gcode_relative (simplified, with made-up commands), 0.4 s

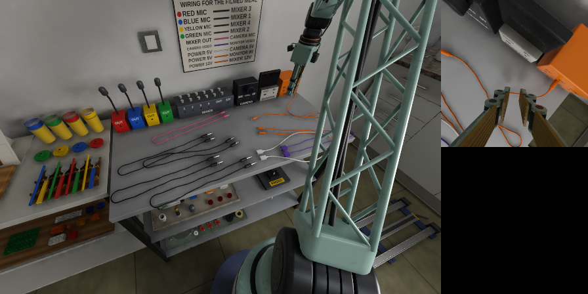R 733 -515 104, 4 1 -100, 48 -88 1, 24. Base. Head -22 47. Camera 53 181 607, 63 -25 -74, -37 -93 0

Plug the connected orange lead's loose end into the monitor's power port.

G91 G1 X-9.0 Y54.1 Z0.0 A0.2 B-0.3 C16.1 S24.2
